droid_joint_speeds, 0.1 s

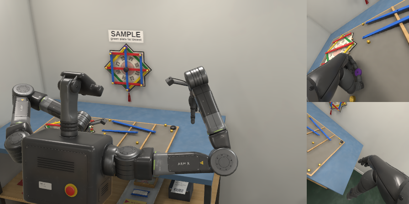R joints 103 80 -28 112 -86 116 -150, 365 -413 277, 0 0 -100, 100 0 0, 96, tips 15 -12 123, 21 106 124, 4 106 125, -13 107 122, -28 104 102. L joints 124 34 -111 132 66 -94 128, 443 138 7, 0 0 -100, -87 -50 0, 11, tips 17 -28 107, 17 -64 108, 6 -43 74, -10 -41 66, -22 -39 60. Torso joints 138. Base. Camera -836 -599 853, 88 27 -39, 28 -96 -3

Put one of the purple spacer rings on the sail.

[0.00, 0.00, 0.00, -0.01, 0.00, 0.00, 0.00, 0.00, 0.000, 0.000, 0.000, 0.000, 0.000, 0.000, 0.000, 0.000, 0.000, 0.000, 0.000, 0.000, 0.000, 0.000, 0.000, 0.02, 0.00, 0.02, -0.01, 0.03, -0.01, -0.02, 0.93, 0.000, 0.000, 0.000, 0.005, 0.019, -0.012, 0.000, 0.000, -0.010, 0.000, 0.000, -0.010, 0.000, 0.000, -0.010, -0.001, 0.000, 0.000, 0.00]
